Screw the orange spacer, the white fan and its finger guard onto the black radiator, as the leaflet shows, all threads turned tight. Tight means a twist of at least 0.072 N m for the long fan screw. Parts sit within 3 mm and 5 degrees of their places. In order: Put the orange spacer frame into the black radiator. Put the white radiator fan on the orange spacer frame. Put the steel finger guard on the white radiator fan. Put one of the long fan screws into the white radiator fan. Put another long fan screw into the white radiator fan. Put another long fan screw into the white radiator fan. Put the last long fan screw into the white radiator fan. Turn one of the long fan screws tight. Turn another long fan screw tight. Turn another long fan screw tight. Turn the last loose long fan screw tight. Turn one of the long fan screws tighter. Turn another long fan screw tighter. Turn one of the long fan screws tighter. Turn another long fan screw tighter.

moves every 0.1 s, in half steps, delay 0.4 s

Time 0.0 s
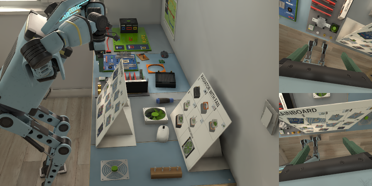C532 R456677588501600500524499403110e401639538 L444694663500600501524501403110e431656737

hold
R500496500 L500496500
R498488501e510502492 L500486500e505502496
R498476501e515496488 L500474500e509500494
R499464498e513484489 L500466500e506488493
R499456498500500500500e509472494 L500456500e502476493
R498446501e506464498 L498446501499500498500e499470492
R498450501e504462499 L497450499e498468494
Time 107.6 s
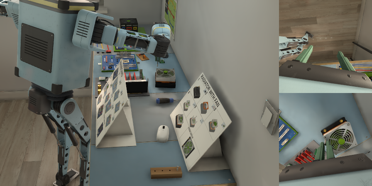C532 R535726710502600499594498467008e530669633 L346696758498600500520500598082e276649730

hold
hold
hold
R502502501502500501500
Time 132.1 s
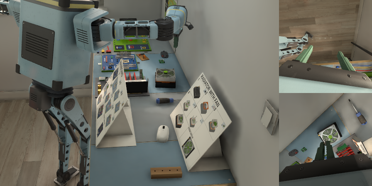C532 R560696697502600501468501405008e534643624 L345696766498600500520500598082e274649738

R500524487500470500500
R500548477500444500500
R501566466500420500500
R502580458497404501500
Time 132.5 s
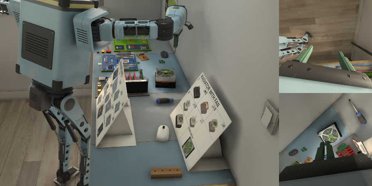C532 R560696698502600501468501405008e534643624 L344696766498600500520500598082e274649738

R500584458497398501500
R500582458498400499500
R502574463501412498500e497514478
R500554477500444500500
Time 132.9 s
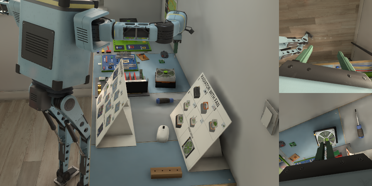C532 R560706693501600500509500400008e534647619 L344696766498600500520500598082e274649738

R500532489500474500500
R501516498
R500510500
hold
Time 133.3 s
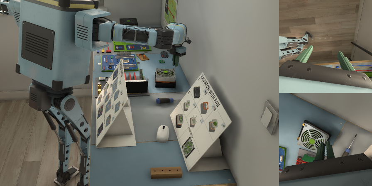C532 R560724684501600499573498432008e533652614 L344696766498600500520500598082e274649738

hold
hold
hold
hold
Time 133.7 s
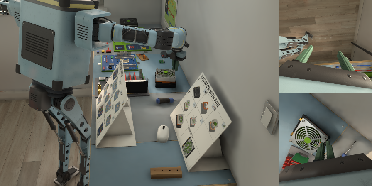C532 R560729683501600499580499440008e533653614 L344696766498600500520500598082e274650738

R499504497
R499508496
R499506496502498501500
R500504500
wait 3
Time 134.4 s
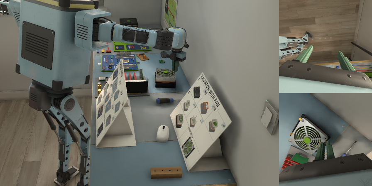C532 R560730683501600499580499440008e533653613 L344696766498600500520500598082e274650738

hold
R500502500
R500504500
R500504500
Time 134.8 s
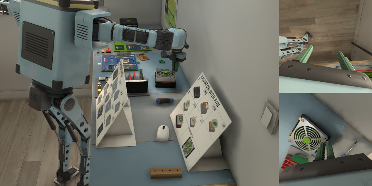C532 R560730683501600500581499441008e533653613 L344696766498600500520500598082e274650738

R500504500
R500504500
R500504500
R500504500
R500504500
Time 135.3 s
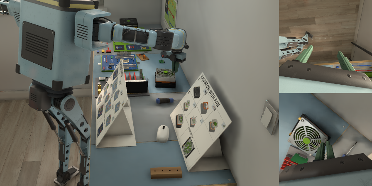C532 R560731683501600500581499441008e533653613 L344696766498600500520500598082e274650738

R500506500
R500510500
R500512500
R500512500
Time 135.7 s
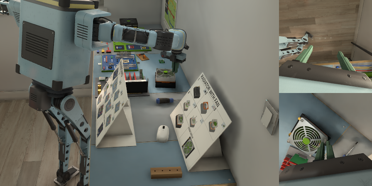C532 R560732683501600500581499441008e533654613 L344696766498600500520500598082e274650738

R500510500
R500510500
R500512500
R500512500
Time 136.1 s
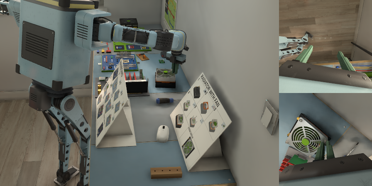C532 R560734683501600500581499441008e533655614 L344696766498600500520500598082e274650738

R500510500
R500510500
R500512500
R500512500
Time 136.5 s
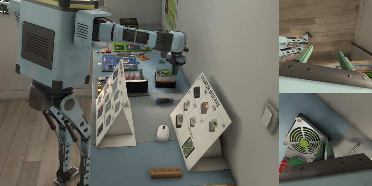C532 R560737683501600500581499441008e533655614 L344696766498600500520500598082e274650738

R500512500
R500510500
R500506500
R500500500
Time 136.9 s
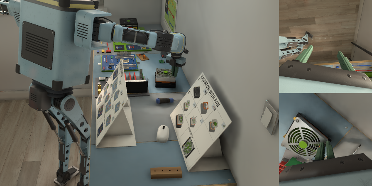C532 R560739683501600500581499441008e533656615 L344696766498600500520500598082e274650738

hold
hold
hold
hold
hold
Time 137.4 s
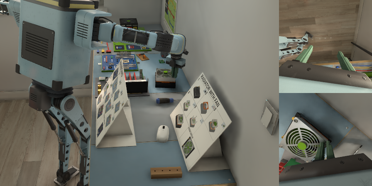C532 R560741683501600500581499441008e532657616 L344696766498600500520500598082e274650738

R500500500500508500500
R500500500500546500500
R500500500500588500500
R500500500500606500500
R500500500500608500500
R500500500500608500500
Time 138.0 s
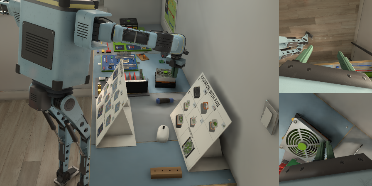C532 R560741683501600500576499436008e533657616 L344696766498600500520500598082e274650738

R500500500500608500500e500496500
R500500500500608500500
R500500500500608500500
R500500500501608498500
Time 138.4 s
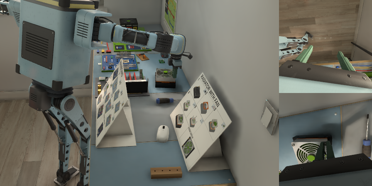C532 R560741683501600500508500400008e532658615 L344696766498600500520500598082e274650738

R500500500500608500500
R500500500500610500500
R500500500500610500500e500496500
R500500500500608500500
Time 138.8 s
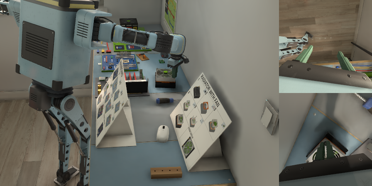C532 R560741683501600500433501426008e532658615 L344696766498600500520500598082e274650738

R500500500501608498500
R500500500501608498500
R500500500500602500500
R500500500500564500500
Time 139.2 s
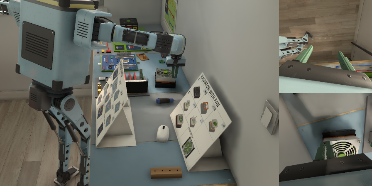C532 R560741683501600500400501499008e532658615 L344696766498600500520500598082e274650738

R500500500500522500500
hold
hold
R500500500500458500510
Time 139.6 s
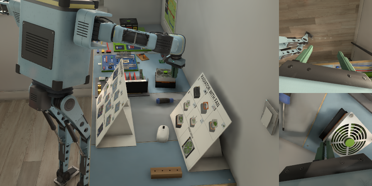C532 R560741683501600500427501568008e532659615 L344696766498600500520500598082e274650738

R500500500500416500506e502494501
R500500500500400500500
R500500500500398500500
R501498498500398500500
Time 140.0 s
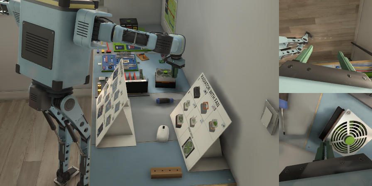C532 R560741683501600500427501568010e532659615 L344696766498600500520500598082e274649738

R501500498500400500500
R500500500498400499500
R500500500498400499500e501494504
R500500500499398502500
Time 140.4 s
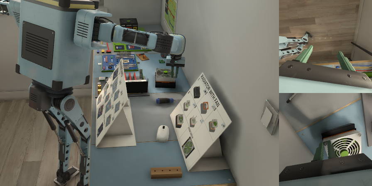C532 R560741683501600500400501509014e532658615 L344696766498600500520500598082e274650738

R500500500499398502500
R498502499500400500500
R499500502500400500500
R500500500500398500500
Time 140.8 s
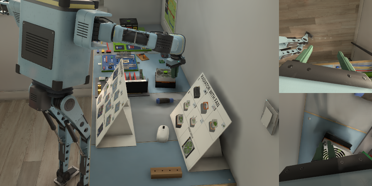C532 R560740683502600500428501431014e532658615 L344696766498600500520500598082e274650738

R500500500500398500500e501494503
R500500500498400499500
R500498500498400499500
R500500500500398500500
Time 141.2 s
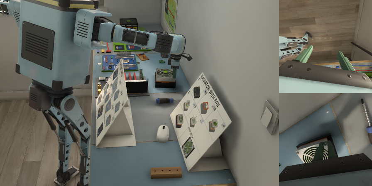C532 R560741683501600500496500400014e532658615 L344696766498600500520500598082e274649738

R500500500500406500500
R500500500500442500500
R500500500500480500500
hold
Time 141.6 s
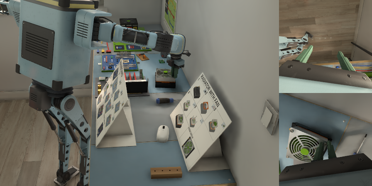C532 R560740683501600500567499425014e532657616 L344696766498600500520500598082e274649738

hold
R500500500500546500486
R500500500500592500500e501496503
R500500500500610500500
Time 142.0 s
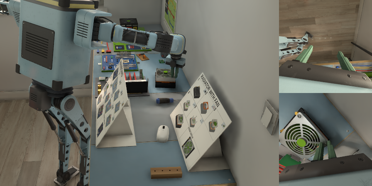C532 R560741683501600500589499454014e532658615 L344696766498600500520500598082e274649738

R500500500500612500500
R500500500500610500500
R500500500500610500500
R500500500502610501500
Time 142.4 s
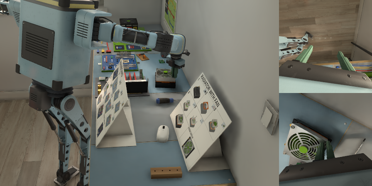C532 R560741683502600500560499420008e532657615 L344696766498600500520500598082e274649738

R500500500502610501500e501496498
R501500498500610500500
R501500498500610500500
R501500498501612498500
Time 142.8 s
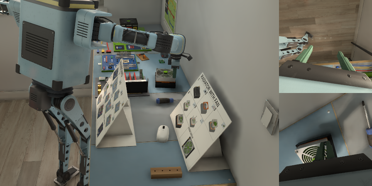C532 R560741683501600499480500402008e532658615 L344696766498600500520500598082e274649738

R501500498498612499500
R501500498500610500500
R501500498500610500500e500496500
R501500498500610500500
